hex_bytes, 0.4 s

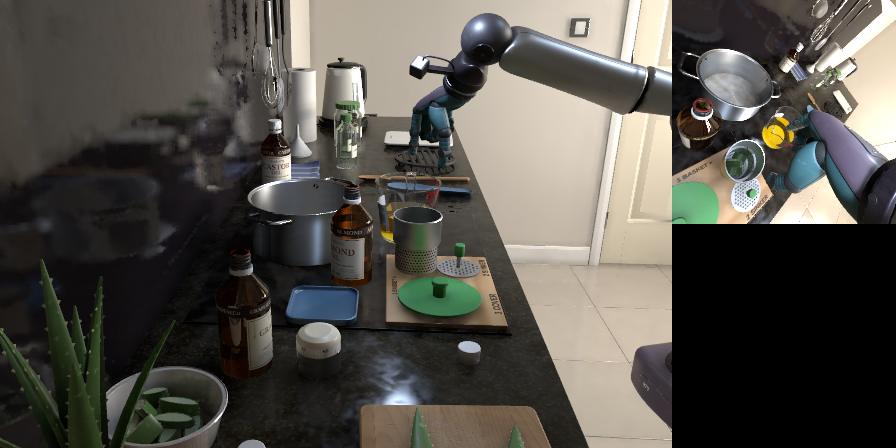R 164 303 1102, 0 100 0, -44 0 90, 50, tips 15 8 124, 15 101 125, 6 44 74, -10 40 66, -21 39 59. Base. Camera 520, 0 37 93, 100 0 0

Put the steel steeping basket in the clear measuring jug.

8008008008008008008B97FE8397FF800800800800800800800800800800800800800800800
